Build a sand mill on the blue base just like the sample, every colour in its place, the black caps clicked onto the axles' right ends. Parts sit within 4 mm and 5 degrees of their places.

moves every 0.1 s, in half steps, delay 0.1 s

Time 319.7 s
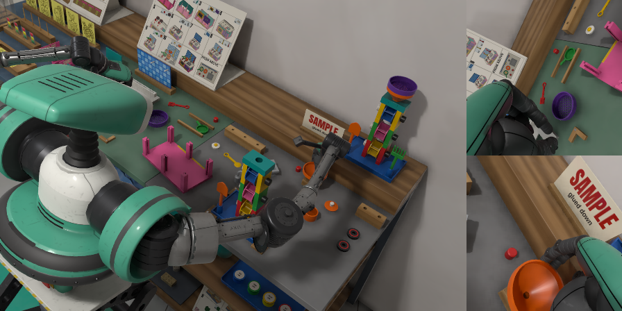C543 R593750517500600500517500599075t515503624i524593626m506592625r490540565l479539559e547705422 L434719550489597523410500457000t515463624i516443626m506456574r490460566l479461559e336682509

Rt500512501i499493501m500492500r500500497
Rt500512500r500500497l501500498
Rr500500497l500500498
Ri500494500r500500497l500500498
hold
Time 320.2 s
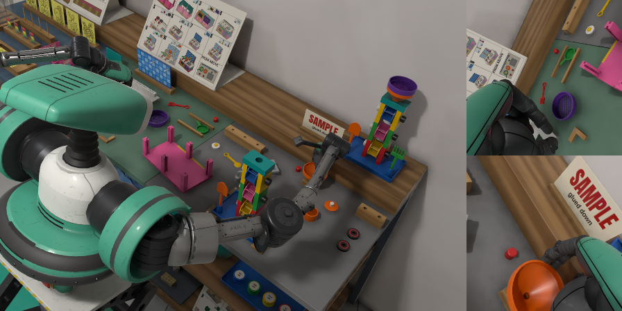C543 R593750517500600500517500599073t515503624i523591626m506591625r490540560l479539555e547705422 L434719550489597523410500457000t515463624i516443626m506456574r490460566l479461559e336682509

R500496500t501513500r500501497l500501498
R500478500
R497456499
R492440495500498500500r500501499l500501498
R487432489500494500500
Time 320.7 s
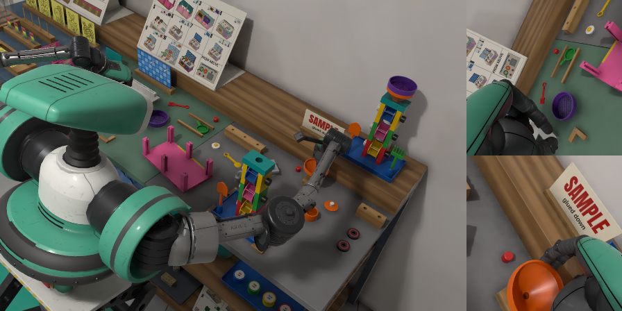C543 R592744517500600500517500599073t515503624i524591626m506591625r490541557l478540552e547704421 L434719550489597523410500457000t515463624i516443626m506456574r490460566l479461559e336682509

R473422479500486500500
R460414468500480500500r499502499l500501500
R447410459501476502500e517476455
R441412456501476502500e515474451
R439416453499474503500e510478454
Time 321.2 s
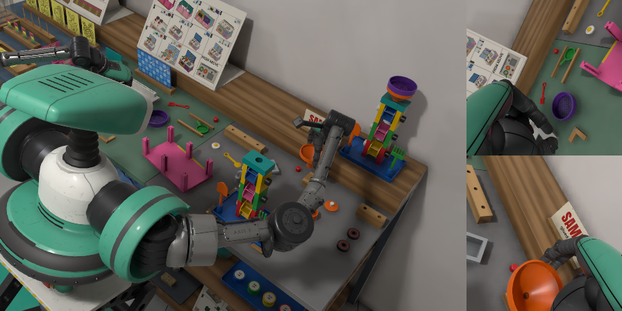C543 R583724509501600500502500600073t515503624i524591626m506591625r490543556l478542551e550699413 L434719550489597523410500457000t515463624i516443626m506456574r490460566l479461559e336682509

R435420450498474501500e508478460
R432422450499474503500
R431424448499474503500
R430428446499472503500
R427430446499472503500
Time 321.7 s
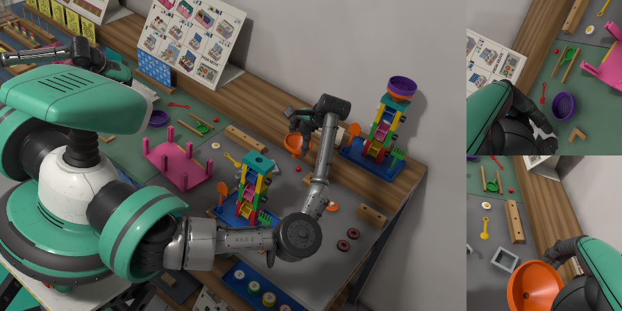C543 R566704496501600500480500598073t515503624i524591626m506591625r490543556l478542551e553693402 L434719550489597523410500457000t515463624i516443626m506456574r490460566l479461559e336682509

R425434445499472503500
R424438443498470501500e501482474
R422446440498468501500e500484472
R422456440499468503500e500490477
R434476449499470503500e499498475
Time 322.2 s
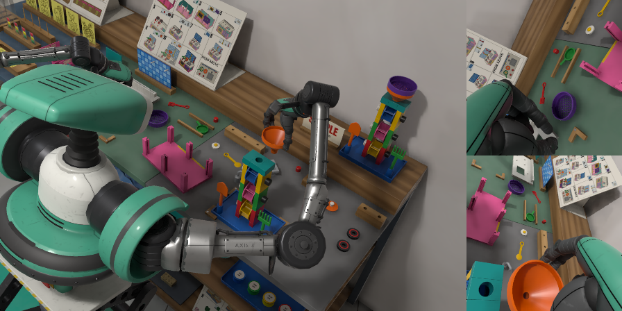C543 R545688480501600501453500588073t515503624i524591626m506591625r490543556l478542551e553689393 L434719550489597523410500457000t515463624i516443626m506456574r490460566l479461559e336682509

R448496461499474503500
R471502480
hold
hold
R500500500498498501500
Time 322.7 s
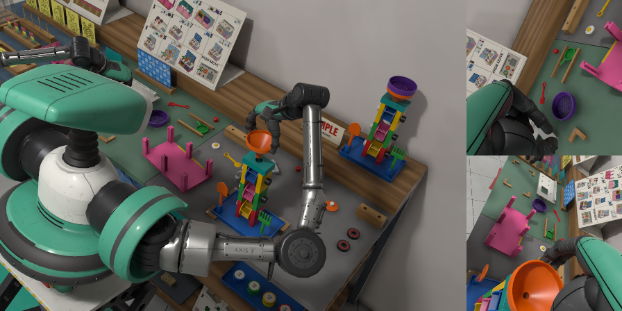C543 R538688475500600501443500582073t515503624i524591626m506591625r490543556l478542551e553690390 L434719550489597523410500457000t515463624i516443626m506456574r490460566l479461559e336682509

hold
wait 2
R500502500
R503506501
R503510501
R503510501
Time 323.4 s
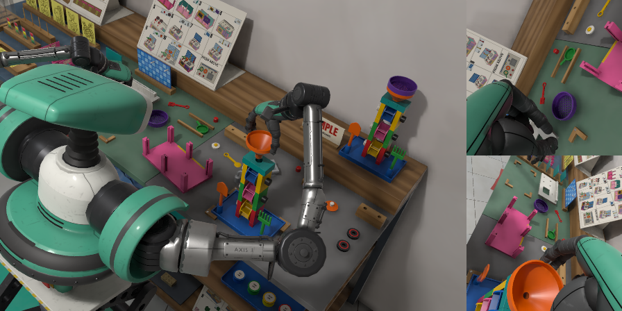C543 R538688475500600500442500582073t515503624i524591626m506591625r490543556l478542551e553690390 L434719550489597523410500457000t515463624i516443626m506456574r490460566l479461559e336682509

R501510502
R500510500502500499500
R500510500
R500508500
R500508500
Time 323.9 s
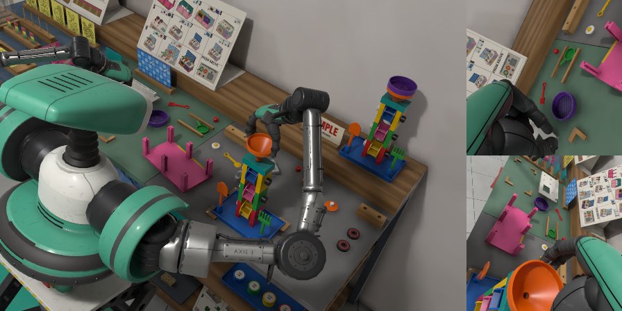C543 R539691475500600500442500582073t515503624i524591626m506591625r490543556l478542551e553691389 L434719550489597523410500457000t515463624i516443626m506456574r490460566l479461559e336682509

R499510498
R499510498
R500510500
R500510500
R500510500
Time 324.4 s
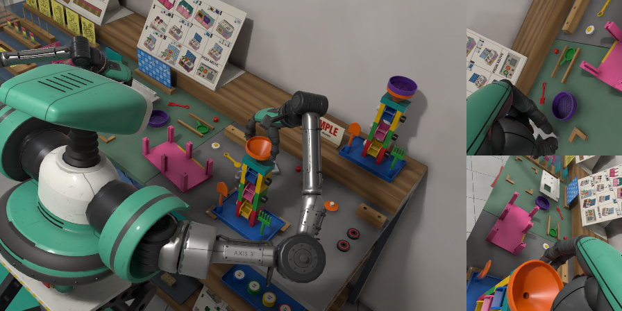C543 R539694475500600500442500582073t515503624i524591626m506591625r490543556l478542551e553692388 L434719550489597523410500457000t515463624i516443626m506456574r490460566l479461559e336682509

R500508500
R499508498
R499506498
hold
hold
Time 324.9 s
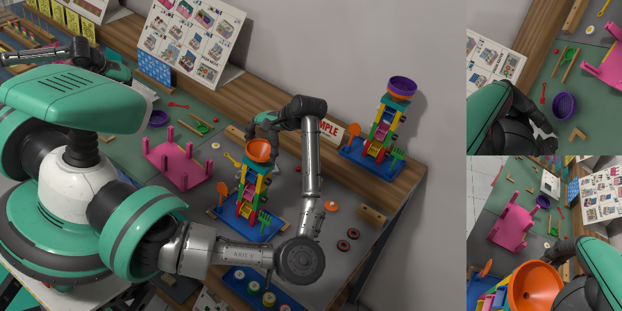C543 R538696475500600501442500582073t515503624i524591626m506591625r490543556l478542551e552693387 L434719550489597523410500457000t515463624i516443626m506456574r490460566l479461559e336682509

R500500500
hold
hold
hold
R500500500
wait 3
Ri499495500m500494499 L501502502
Rt501506500i499498500m500497500 L512514516501494502500t500506500i499494500
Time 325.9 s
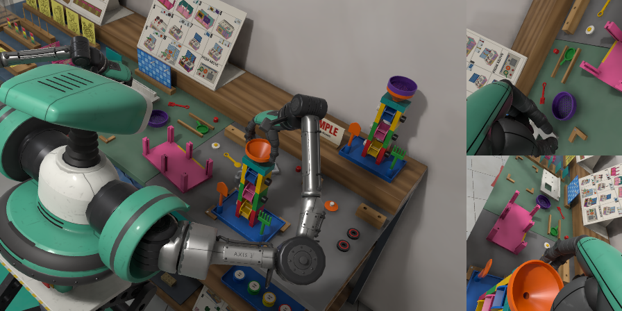C543 R538695475500600500442500582073t515503624i524591626m506591625r490543556l478542551e553693387 L434719550489597523410500457000t515463624i516443626m506456574r490460566l479461559e336682509

Rt500499500i501500500m500500501 L527528533501488502500t500512500i499489500
Ri500501500m500501500 L543538551502482503500t500516500i499484500
Rt500499500i500502500m500501500 L553544564505478504500t499517500i499483500
Rt500498500i500502500m500502499 L557550568505476504500t500517500i500482500
R500496500t500497500i500503500m500503500 L557552568507474503500t500518500i500483500
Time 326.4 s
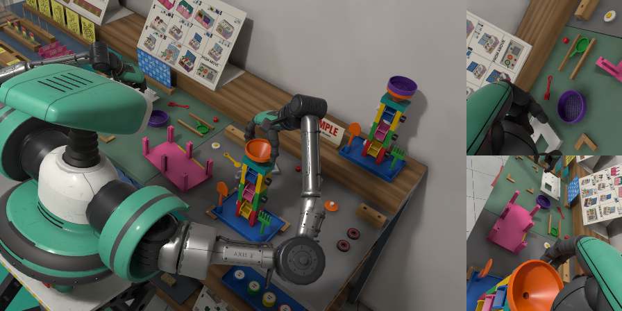C543 R538696475500600500442500582077t515500624i524593625m506593625r490543556l478542551e553693387 L443728562484596523417499445027t515482625i515424626m506456574r490460566l479461559e347696521

R499480498t500492500i500505501m500508500r500499502l500500502 L554554566507474503500t500518500i500483500
R498462492499504498500i500507500r500498506l501498505 L552558562508474505500t500518499i500483499
R491454466500514496500i500504500r500499504l501497504 L546566556508476505500t500513499i500488499e571542520
R485456437500528493500r501497504l501498504 L540572546507480503500
R492464414502542487500r500498504l500500503 L526564531505484501500
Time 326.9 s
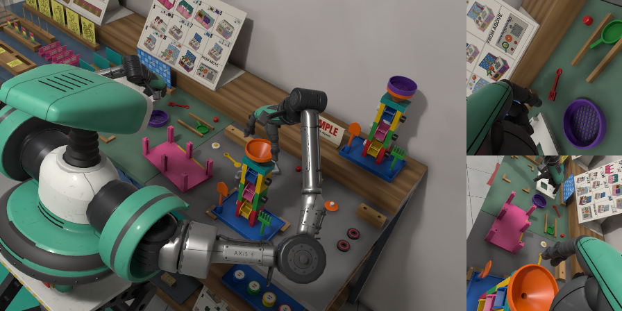C543 R538689471502600500448501585094t515492624i524602626m506601625r490541561l478540555e553691387 L456743578476595522431499427067t515509624i515398625m506456574r490460566l479461559e368714530

R505476404502552485500r500499503 L515548517505490501500
R522500409501558483500r500500502l500500502 L505526509503496501500
R539522421501558483500r500501502 L502510503
R553548440500556484500
R558568453501552486500
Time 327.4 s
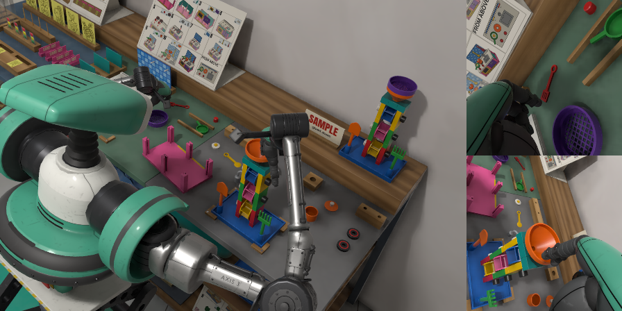C543 R543688449516599498494503600094t515492624i524601626m506601625r490540565l478539559e545688361 L459752581474594522436500423067t515509624i515398625m506456574r490460566l479461559e374718531

R559582469500544488500
R554588481501536490500
R550592493501528490500
R547592500500520493500
R537576503501514495500
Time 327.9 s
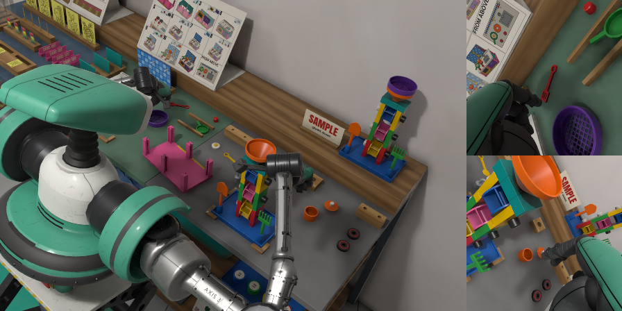C543 R558710443523597492528501596094t515492624i524601626m506601625r490540566l478539559e532686344 L459752581474594522436500423067t515509624i515398625m506456574r490460566l479461559e374718531

R526558505500510496500
R514532503e503506501
Re503508501
hold
hold
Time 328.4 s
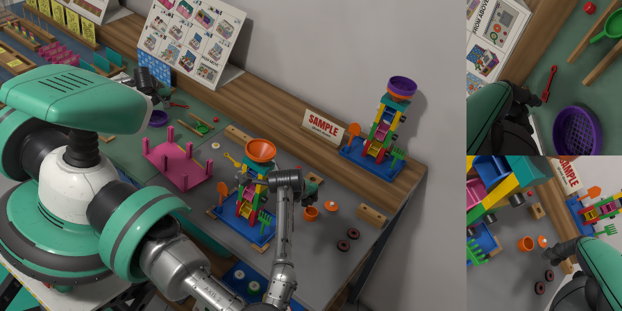C543 R562720444524596490534501594094t515492624i524601626m506601625r490540566l478539559e531686343 L459752581474594522436500423067t515509624i515398625m506456574r490460566l479461559e374718531

L502516499
L503534498
L503546498
L500544500
L500534500
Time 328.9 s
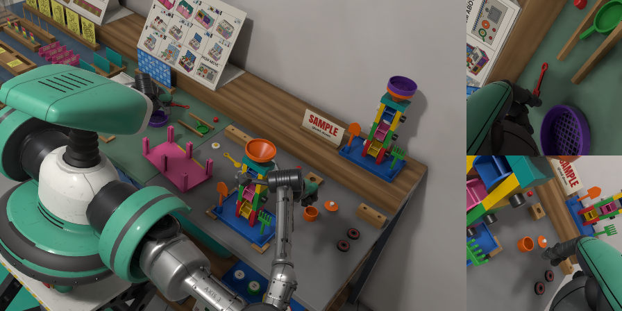C543 R562720444525596490533501594094t515492624i524601626m506601625r490540566l478539559e531686343 L460759581474594522436500423067t515509624i515398625m506456574r490460566l479461559e375720530

L500524500
L500512500
hold
hold
hold
L500500500t500494500i500505500
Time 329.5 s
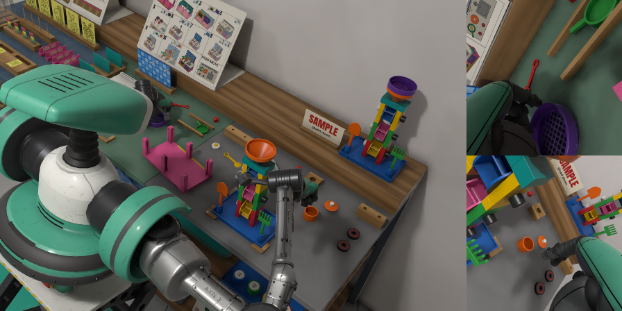C543 R562720444525596490533501594094t515492624i524601626m506601625r490540566l478539559e531686343 L459763581474594522436500423067t515509624i515398625m506456574r490460566l479461559e374722529

hold
Lt500495500i500503500
Lt500494500i500498499
Lt500497501i500494499
Lt500493501i500498500m500500499r500500499
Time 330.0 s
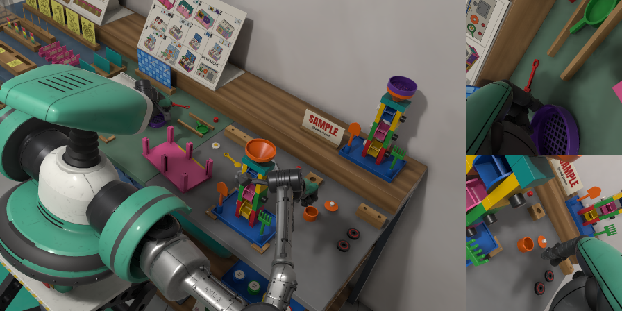C543 R562720444525596490533501594094t515492624i524601626m506601625r490540566l478539559e531686343 L460763581474594522436500423056t515502624i515406627m506456574r490460566l479461559e374722529

Lt500490501i500505501m500500497r500500497l501500498
Lt500489501i500508502
Lt500490500i500508501m500500497r500500497l501500497
Lm500500497r500500497
Lm500500497r500500497l501500497
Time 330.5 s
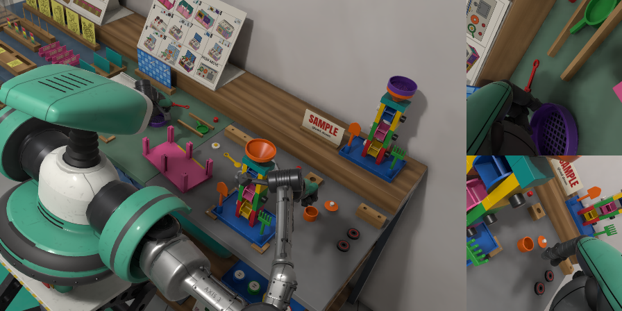C543 R562720444525596490533501594094t515492624i524601626m506601625r490540566l478539559e531686343 L460763581474594522436500423053t515499625i515406627m506456570r490460563l479461556e374722529

Lt501488501i500505501m500500497r500500497
Lm500500497r500499497l500500498
hold
Lt500492501i500504501m500500498r500500498
Lt500498500i500502500m500500501r500501500
Lt500501500i500501500r500501501l501500501
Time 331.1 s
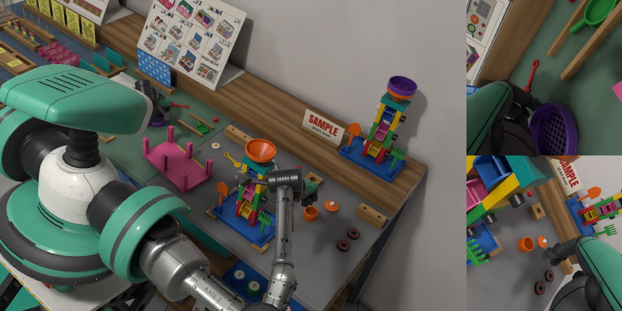C543 R562720444525596490533501594094t515492624i524601626m506601625r490540566l478539559e531686343 L460763581474594522436500423053t515498625i515405627m506456565r490459558l479461553e374722529

Lt500502500i500499500
Lt500503500r500500501
Lt500503500i500498500
Lt500504500
Lt500506500i500496499m500500502r500500502l500500501
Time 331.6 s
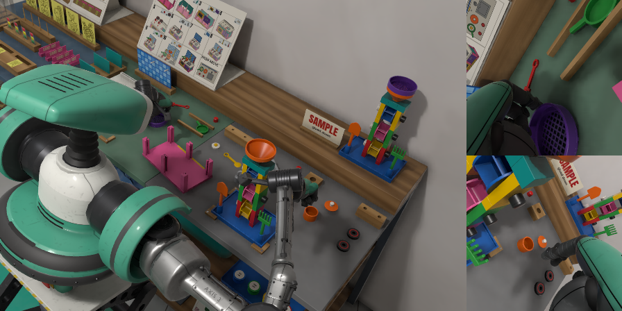C543 R562720444525596490533501594094t515492624i524601626m506601625r490540566l478539559e531686343 L460763581474594522436500423058t515503625i515404627m506456567r490460560l479461554e374722529

Li500496499
Lt500503499i500495499m500500503r500500502l500500502
Lm500500504r500500502
Lt500502500m500500504r500500502l500500502
Li500498499m500500503r500500502l500500502
